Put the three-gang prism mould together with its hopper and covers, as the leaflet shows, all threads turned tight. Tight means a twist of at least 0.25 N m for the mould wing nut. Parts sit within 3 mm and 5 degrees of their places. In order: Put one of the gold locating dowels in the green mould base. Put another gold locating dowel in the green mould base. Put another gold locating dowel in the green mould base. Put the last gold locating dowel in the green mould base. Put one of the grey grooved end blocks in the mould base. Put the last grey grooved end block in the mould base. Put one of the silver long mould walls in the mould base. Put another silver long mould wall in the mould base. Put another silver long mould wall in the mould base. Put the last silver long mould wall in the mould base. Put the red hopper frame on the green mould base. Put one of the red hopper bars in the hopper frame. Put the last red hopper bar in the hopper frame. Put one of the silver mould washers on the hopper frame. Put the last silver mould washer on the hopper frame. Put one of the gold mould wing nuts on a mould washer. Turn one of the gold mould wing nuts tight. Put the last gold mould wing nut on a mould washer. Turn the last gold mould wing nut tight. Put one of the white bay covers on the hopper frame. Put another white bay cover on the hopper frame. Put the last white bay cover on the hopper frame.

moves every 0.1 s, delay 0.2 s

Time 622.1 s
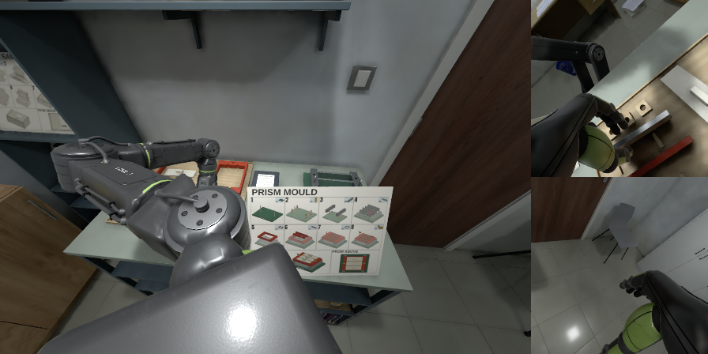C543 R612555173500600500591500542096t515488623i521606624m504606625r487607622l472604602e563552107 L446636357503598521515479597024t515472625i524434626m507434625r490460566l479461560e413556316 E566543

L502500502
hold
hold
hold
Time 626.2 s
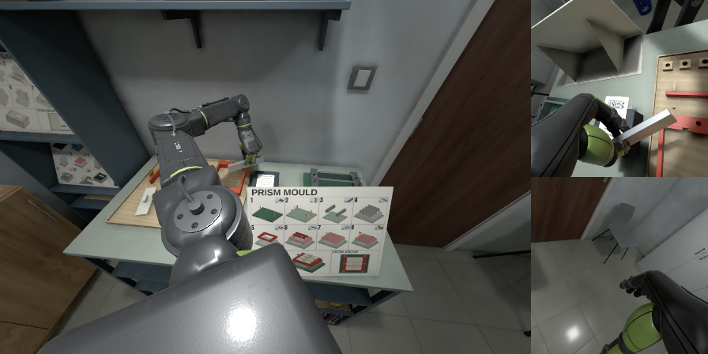C543 R612555173500600500591500542096t515488623i521606624m504606625r487607622l472604602e562552107 L486613402487598515436480575005t514463624i525445626m506443625r490458556l478458551e446555349 E566543

L530486522501481500500
L530487521502481500500
L530488519502482500500
L529488516501482500500
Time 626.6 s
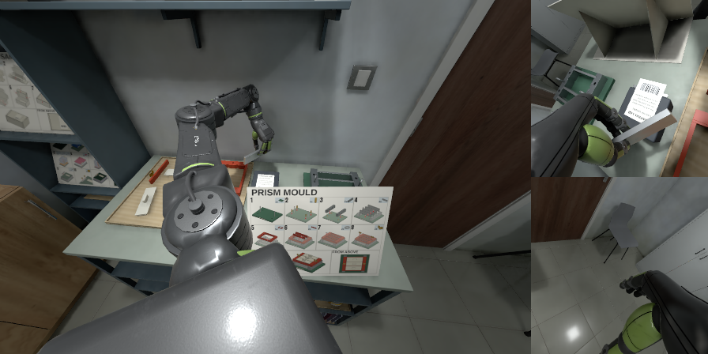C543 R612555173500600500591500542096t515488623i521606624m504606625r487607622l472604602e562552107 L497609411483598511419480556005t514463624i525445626m506443625r490458556l478458551e460553354 E566543

L528489514501481500500
L528491512501481500500
L527492510501482500500
L527493508501482500500e517494501
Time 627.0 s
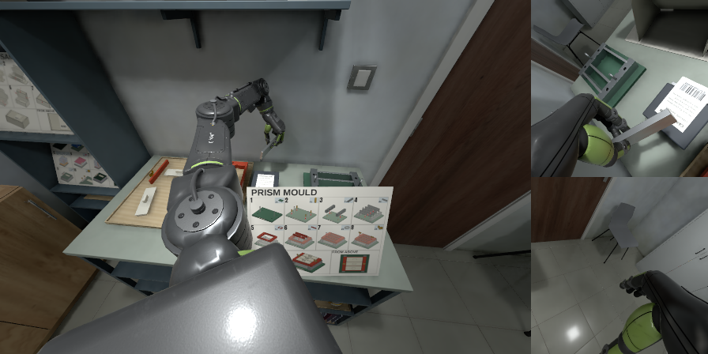C543 R611555173500600500591500542096t515488623i521606624m504606625r487607622l472604602e562552107 L512605418480598505406480527005t514463624i525444626m506443625r490458556l478458551e471552357 E566543

L527494505501481500500
L527494503501481500500
L526496501501481500500
L527497499501481500500
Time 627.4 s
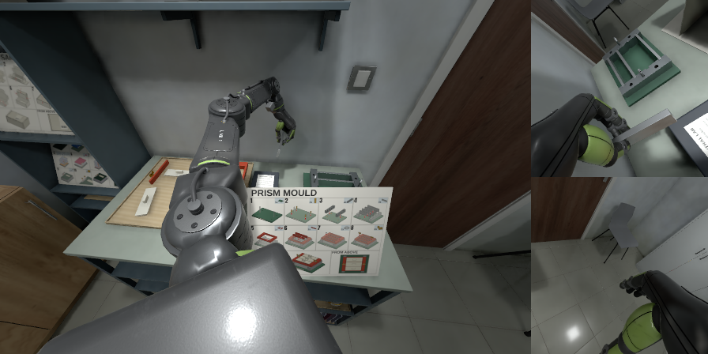C543 R611556173500600500591500542096t515488623i521606624m504606625r487607622l472604602e562552106 L522605421479598500402479503005t514463624i525444626m506443625r490458556l478458551e477550357 E566543

L526498497501482500500
L526498495501482500500
L525499493501481500500
L525501491501481500500
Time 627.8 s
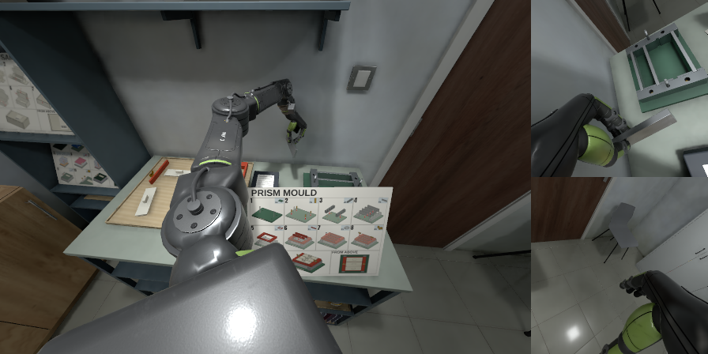C543 R611555173500600500591500542096t515488623i521606624m504606625r487607622l472604602e562552106 L534605420479598495406479475005t514463624i525445626m506443625r490458556l478458551e478550358 E566543

L525502489500481499500
L525503486500481499500e504496500
L525504484501481500500e506493500
L525504482501481500500
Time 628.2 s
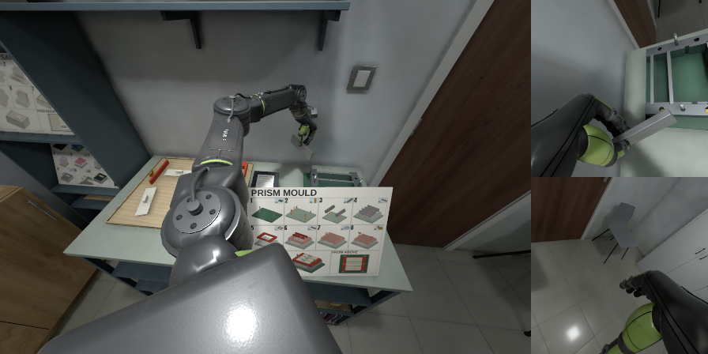C543 R611555173500600500591500542096t515488623i521606624m504606625r487607622l472604602e562552107 L545608416482598489417479449005t514463624i525444626m506443625r490458556l478458551e479549358 E566543

L524505480500481500500
L524507478500481500500
L523509476501481499500
L523509474501481499500
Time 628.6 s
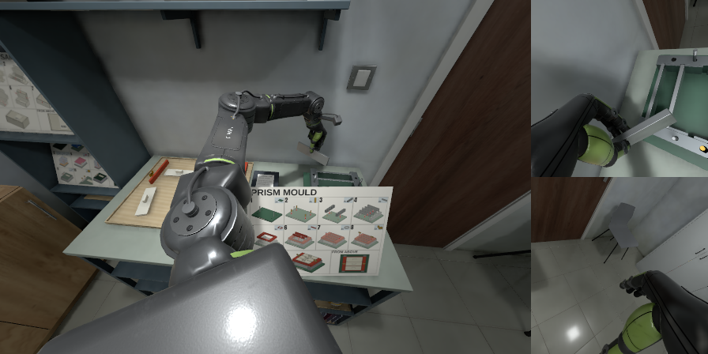C543 R611555173500600500591500542096t515488623i521606624m504606625r487607622l472604602e562552107 L556611407485598484435479427005t514463624i525444626m506443625r490458556l478458551e483547358 E566543

L523509474500481500500t504480493i496513495r500499500
L524509474500481500500
L523510474500480500500e528497497
L523510474500481500500e528496495
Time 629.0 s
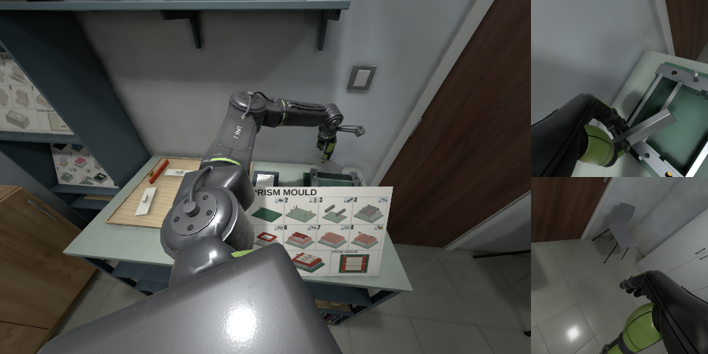C543 R611555173500600500591500542096t515488623i521606624m504606625r487607622l472604602e562552107 L567617396491598481458479412005t515463624i524444626m506443625r490457556l478458551e491547357 E566543

L522513475500482500500e530500494
L519518478500484500500
L511520486500490500500
L504518494500496500500
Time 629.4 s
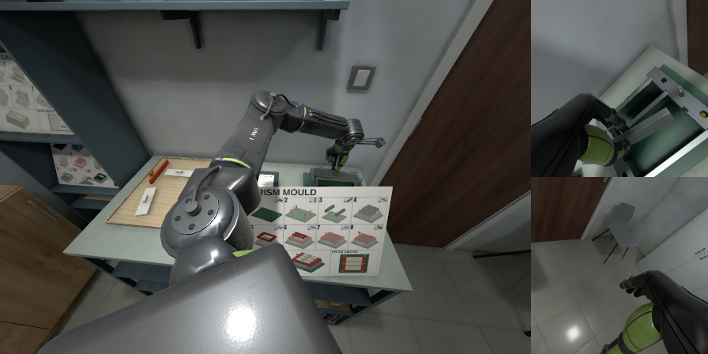C543 R611555173500600500591500542096t515488623i521606624m504606625r487607622l472604602e562552107 L577624386496598479483479404005t515463624i524444626m506443625r490457556l478458551e503547355 E566543

L500510498500498499500
hold
hold
hold
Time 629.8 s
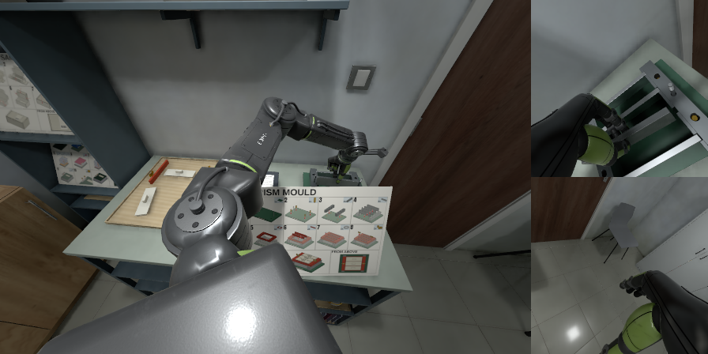C543 R611555173500600500591500542096t515488623i521606624m504606625r487607622l472604602e561552107 L578630384497598479487479403005t515463624i524444626m506443625r490457556l478458551e506550354 E566543

L499497500
hold
L498497499
L497496499
hold
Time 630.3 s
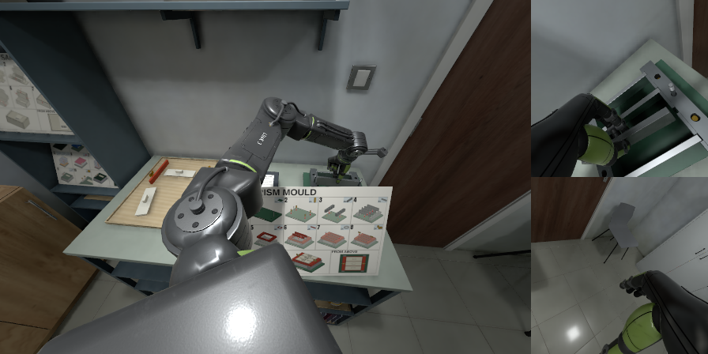C543 R611555173500600500591500542096t515488623i521606624m504606625r487607622l472604602e561552107 L578630385497598479487479403005t515463624i524444626m506443625r490457556l478458551e505550355 E566543

hold
hold
L504499501499499502500
L507501501498497504500t503481493
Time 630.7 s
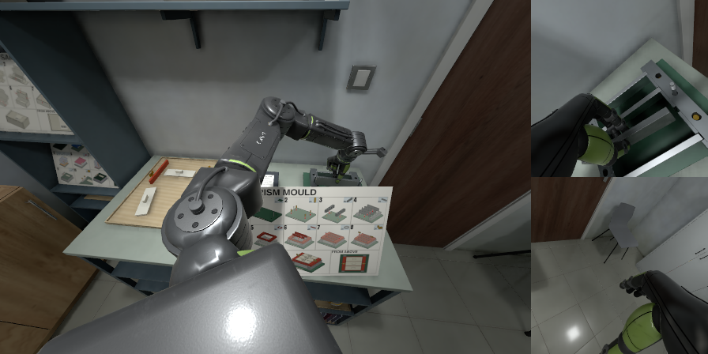C543 R611555173500600500591500542096t515488623i521606624m504606625r487607622l472604602e562552107 L578630384497598479487479403005t515463624i524444626m506443625r490457556l478458551e505550355 E566543

L508502501498497505500
L507501501498498504500
L504501500499498502500
L500502499500499501500
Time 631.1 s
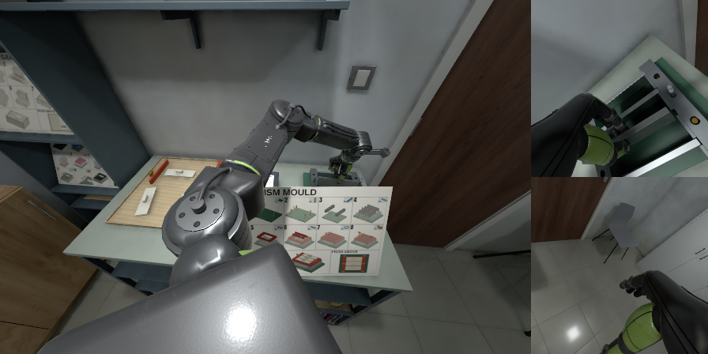C543 R611555173500600500591500542096t515488623i521606624m504606625r487607622l472604602e561552107 L581632385492597476492475403005t515463624i524444626m506443625r490457556l478458551e513552352 E566543

L498501501500498500500
L498500502500497499500
L499501501500498498500
L500502500500500496500
